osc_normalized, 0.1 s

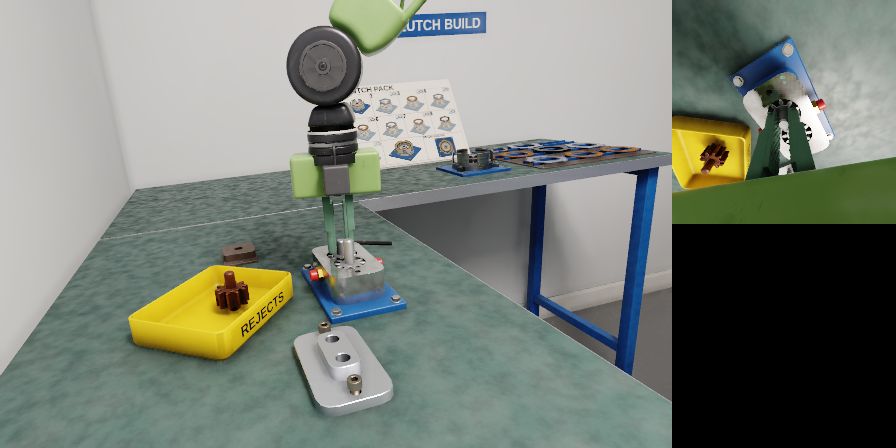R 946 1 43, 0 0 -100, -99 -12 0, 12. Base. Camera 886 571 260, 11 -95 -29, -99 -9 -8

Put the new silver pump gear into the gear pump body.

[0.000, 0.000, 0.000, 0.000, 0.002, 0.014, 0.19, 0.000, 0.000, 0.000]
